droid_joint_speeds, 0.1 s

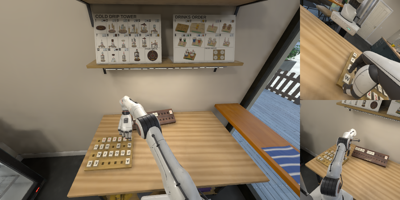R joints -24 64 47 -32 131 156, 592 279 59, -2 0 -100, -100 0 2, 28, tips 21 32 176, 22 101 178, 8 62 105, -14 57 94, -30 55 85. Torso joints 520. Base. Camera 31 152 805, 82 -6 -57, -7 -100 0

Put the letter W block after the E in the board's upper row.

[-0.02, -0.11, 0.22, 0.13, -0.20, 0.12, 0.80, 0.000, 0.010, 0.000, 0.003, -0.010, 0.006, 0.000, 0.000, 0.000, 0.000, 0.000, 0.000, 0.000, 0.000, 0.000, 0.000, 0.000, 0.000, 0.00]
